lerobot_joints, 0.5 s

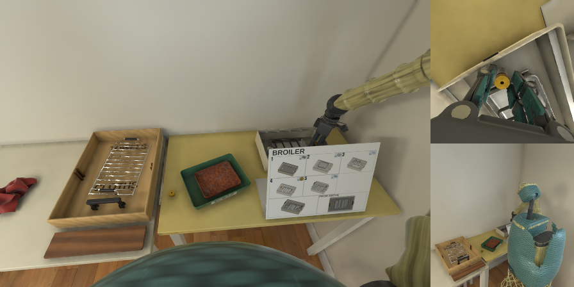R joints 125 40 4 89 137 39 138, 739 -560 78, 0 0 -100, -71 70 0, 34. Torso joints 778. Base. Head -4 47. Camera 130 -6 766, 68 -5 -73, -7 -100 0
{"j1.pos": 125.4, "j2.pos": 40.1, "j3.pos": 3.7, "j4.pos": 88.9, "j5.pos": 137.3, "j6.pos": 38.6, "j7.pos": 137.8, "grip.pos": 30, "t1.pos": 777.9, "forward.pos": 0.0, "left.pos": 0.0, "turn_left.pos": 0.0, "pan.pos": -3.9, "tilt.pos": 47.0}

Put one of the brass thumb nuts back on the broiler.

{"j1.pos": 123.5, "j2.pos": 47.6, "j3.pos": 13.4, "j4.pos": 88.8, "j5.pos": 123.3, "j6.pos": 45.0, "j7.pos": 90.3, "grip.pos": 30, "t1.pos": 778.7, "forward.pos": 0.0, "left.pos": 0.0, "turn_left.pos": 0.0, "pan.pos": -3.9, "tilt.pos": 47.1}
